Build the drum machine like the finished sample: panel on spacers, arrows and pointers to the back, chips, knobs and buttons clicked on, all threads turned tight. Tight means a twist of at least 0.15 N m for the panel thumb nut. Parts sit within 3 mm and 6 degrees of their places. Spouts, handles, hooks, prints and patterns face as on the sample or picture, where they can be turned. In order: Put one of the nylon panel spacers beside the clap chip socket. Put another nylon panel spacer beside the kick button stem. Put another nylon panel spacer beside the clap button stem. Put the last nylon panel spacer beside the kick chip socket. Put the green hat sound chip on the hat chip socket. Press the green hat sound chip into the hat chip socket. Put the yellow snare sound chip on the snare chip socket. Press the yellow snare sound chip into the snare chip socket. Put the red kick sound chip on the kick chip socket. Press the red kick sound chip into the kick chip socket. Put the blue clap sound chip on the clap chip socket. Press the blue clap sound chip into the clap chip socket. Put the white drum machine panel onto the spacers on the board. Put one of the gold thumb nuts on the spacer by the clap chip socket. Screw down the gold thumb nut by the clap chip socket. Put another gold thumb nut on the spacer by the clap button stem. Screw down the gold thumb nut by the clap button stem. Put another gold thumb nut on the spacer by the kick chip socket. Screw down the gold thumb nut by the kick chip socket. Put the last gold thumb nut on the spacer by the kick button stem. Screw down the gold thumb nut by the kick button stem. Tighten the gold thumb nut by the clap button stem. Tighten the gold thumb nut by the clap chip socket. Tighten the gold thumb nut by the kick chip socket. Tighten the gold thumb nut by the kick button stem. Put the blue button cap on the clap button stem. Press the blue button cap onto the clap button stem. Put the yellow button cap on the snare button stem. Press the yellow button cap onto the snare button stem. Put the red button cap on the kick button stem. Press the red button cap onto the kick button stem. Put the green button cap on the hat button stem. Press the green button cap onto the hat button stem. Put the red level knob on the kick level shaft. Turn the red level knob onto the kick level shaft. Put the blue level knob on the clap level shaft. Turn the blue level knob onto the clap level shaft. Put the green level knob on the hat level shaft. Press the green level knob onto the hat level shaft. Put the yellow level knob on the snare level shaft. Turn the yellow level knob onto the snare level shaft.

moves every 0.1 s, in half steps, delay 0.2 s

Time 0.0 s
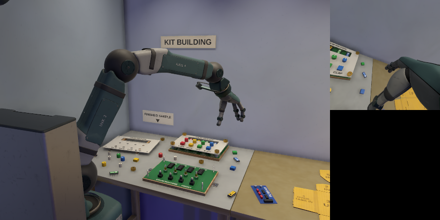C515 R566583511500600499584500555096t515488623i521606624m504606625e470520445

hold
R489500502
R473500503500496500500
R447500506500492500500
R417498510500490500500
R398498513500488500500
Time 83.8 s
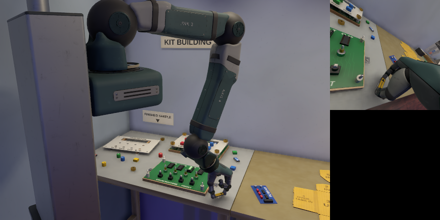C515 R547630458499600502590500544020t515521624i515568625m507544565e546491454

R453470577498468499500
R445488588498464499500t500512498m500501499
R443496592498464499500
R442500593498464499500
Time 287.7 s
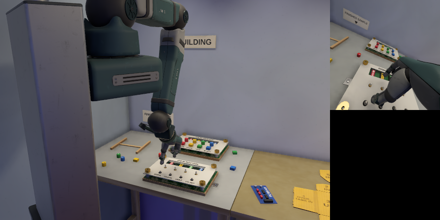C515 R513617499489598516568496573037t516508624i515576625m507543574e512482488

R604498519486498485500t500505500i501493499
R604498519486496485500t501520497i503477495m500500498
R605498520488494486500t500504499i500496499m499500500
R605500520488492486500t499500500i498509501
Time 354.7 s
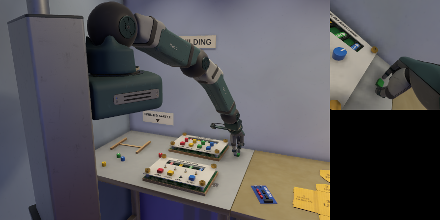C515 R586634546505600496560500580013t515526625i516565626m506544574e525524473

R500500500t500505500i501493500
Rt500502499i500497499
Rt500506498i501493497m500500499
Rt501511497i502489496m500500497
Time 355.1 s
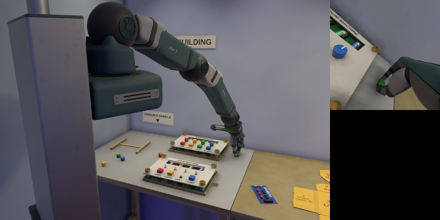C515 R586634546505600496560500580009t515529625i516561627m506544574e525524473

Rt501513497i502488496
Rm500500497
Rm500500497
Rm500500497
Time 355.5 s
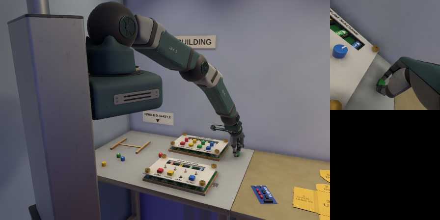C515 R586635546505600496560500580007t515529624i516560625m506544571e524524473

R500498500m500500497
R500484500
R498466499m500500497
R488444489
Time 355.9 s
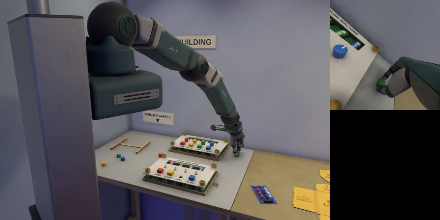C515 R586633546505600496560500580007t515529624i516560625m506544568e525522474

R473430476500498500500
R451442455m500500497
R433468438497496500500
R426488431497496500500
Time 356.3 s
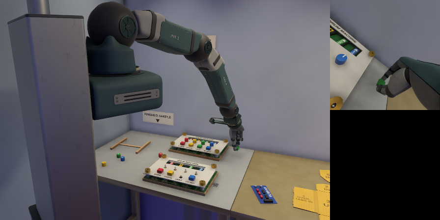C515 R582622543506600497559499581007t515530624i516560625m507544566e528498477

R425498430498496499500
R423502429498496499500
R423500429497496500500
R422500430497494500500
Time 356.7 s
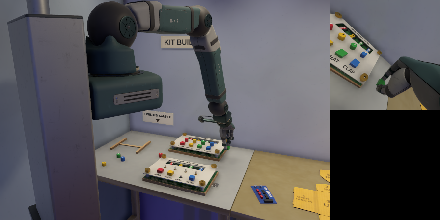C515 R566619528507600496557499582007t515530624i516560625m507544563e526485478

R422502430497494500500
R422502430497494500500
R424500431498494499500
R424502431498494499500
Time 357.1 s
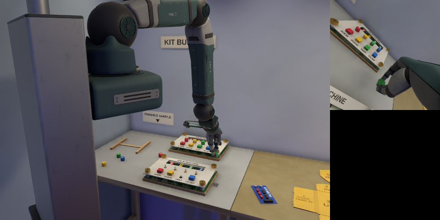C515 R549619513508600495554500584007t515530624i516560625m507544563e524479478

R424502431498494499500
R424502431498494499500
R424502431497494500500
R425504433497492500500
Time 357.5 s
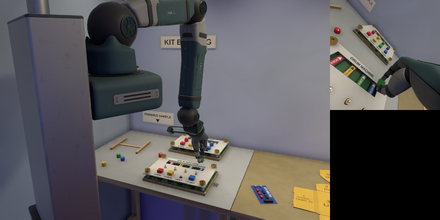C515 R533619498509599495549500587007t515530624i516560625m507544563e522479480

R432508437500492500500
R451514455500494500500
R471516475
R486512488
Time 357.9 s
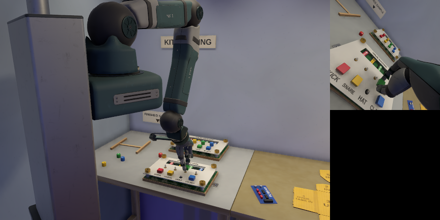C515 R517621483510599495545500590007t515530624i516560625m507544563e519485483

hold
hold
hold
hold
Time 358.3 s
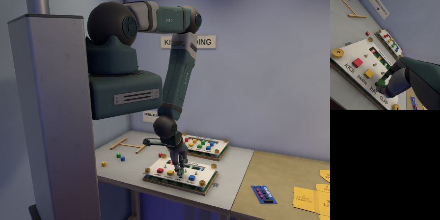C515 R515622481509599495544500590007t515530624i516560625m507544563e519487483

R500504503498496499500
R501508506
R501508506
R502506501501498498500
R500506500
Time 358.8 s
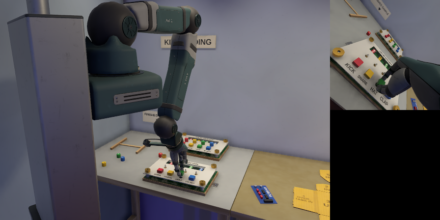C515 R515624482510599494542501591007t515530624i516560625m507544563e519488484

R500508500500500500500
R500510500
R500508500
R500502500
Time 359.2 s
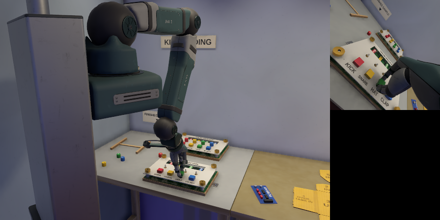C515 R515625482511599494542501591008t515529625i516559625m507544563e519490484

hold
hold
hold
Rt502513496i501490497m500501499
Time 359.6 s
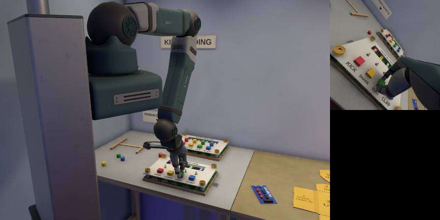C515 R515625482511599495542500591008t515529625i516559625m507544563e519490484

hold
hold
Rt501506499i501494499
Rt500499500i500499500m500499501
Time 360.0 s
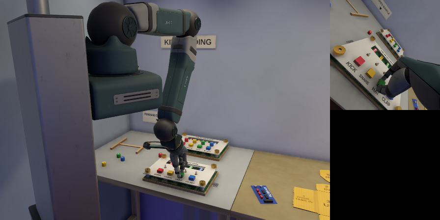C515 R515625482511599495542501591008t515530624i516560626m507545562e519490484

Rt500497500i500502499
Ri500502499
Rt500499500
hold
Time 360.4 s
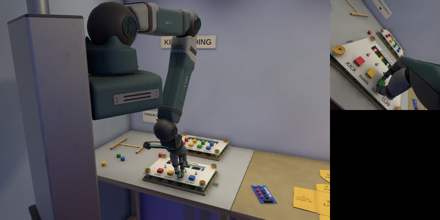C515 R515625482511599495542500591011t515527624i516561625m507544563e519490484

R500492500
R502478501t500502500i499502500m500499503
R507476505502508504500m500499507
R513486509508520510500t500502500
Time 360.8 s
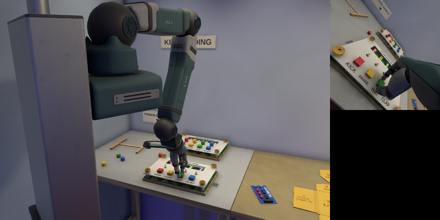C515 R515623482511599495542500591012t515527625i515563625m507544564e519488484

R517498510508524513500i500501500
R517502510508524513500t500501500m500500502
R511506508506516509500m500500502
R505512503502508504500m500500502
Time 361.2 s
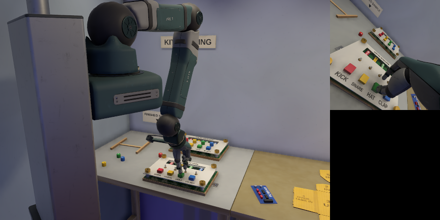C515 R518622484502600499556500583011t515528625i515565625m507543570e520486482

R502514501m499500502
R502516501m499500502
R502516501
Rm500501502
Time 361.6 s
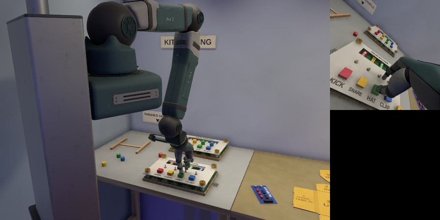C515 R518623485499600500559501581010t515529624i515565625m506542573e521486482

hold
hold
R501498498t501489500i500510500
R499482504501498498500t501487500
R489468529501490498500t500489500
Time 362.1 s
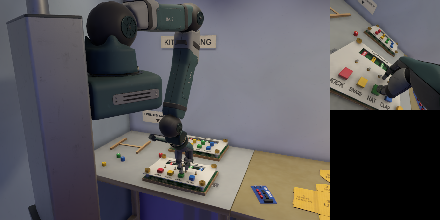C515 R518623485499600499559501581011t515529624i515565625m506543574e521486482

R475464556501482498500t500497500
R464478580501478498500t500501500
R458492595500476500500
R457498599500476500500
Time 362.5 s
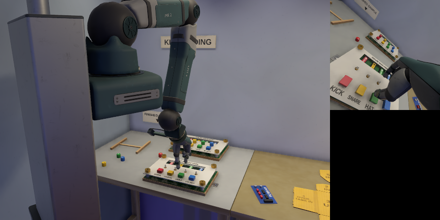C515 R514617496500600500549500587027t515518624i515575625m506543574e513478486

R457498599502478501500
R454500597502480501500
R452500599500480500500
R454500600500482500500
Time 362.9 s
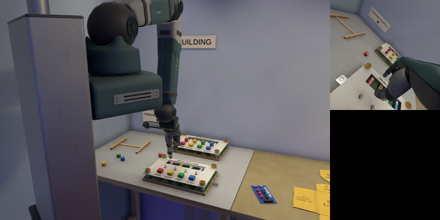C515 R506617514500600500536500593026t515519624i515575625m506543574e500476491

R456506597502484501500
R460528584502488501500
R467550567502490501500
R481552541
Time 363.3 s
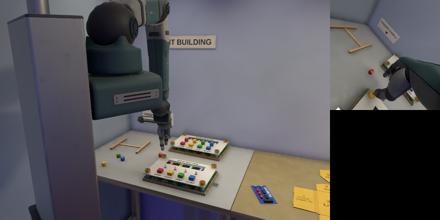C515 R497618535500600500523500597026t515519624i515575625m506543574e490480495

R492540514
R499522502
hold
hold
